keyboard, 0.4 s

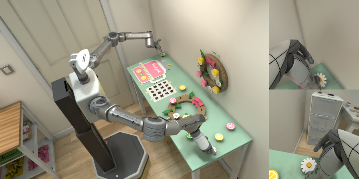R 216 1244 638, 42 90 9, 21 0 -98, 39, tips 12 13 135, 16 89 135, 7 47 80, -11 43 71. L 4 1210 1725, 46 88 7, 15 0 -99, 21, tips 15 -24 122, 17 -77 123, 7 -47 80, -11 -43 71. Base. Camera 1301, -15 70 70, 98 21 0

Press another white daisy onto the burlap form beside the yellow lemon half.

R> r1 w2 x1 L> x1
